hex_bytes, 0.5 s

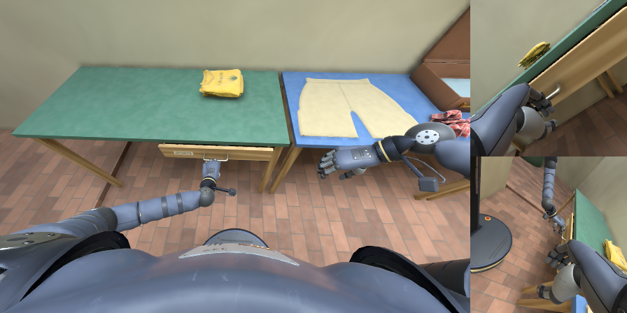R 320 469 217, 1 100 0, -99 1 14, 44, tips 14 18 124, 21 76 125, 4 76 125, -13 77 122, -28 79 109. L -87 698 364, 3 88 47, -5 47 -88, 12, tips 15 -33 125, 21 -60 125, 4 -61 125, -12 -61 122, -28 -63 109. Base. Head 3 58. Camera 1401, 0 85 53, 100 0 0

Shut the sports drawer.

8008008008008008008B0800800800800800800800800800800800800800800800801756853800800800DB9800800800800800800800800800800800800800800800800800800800800
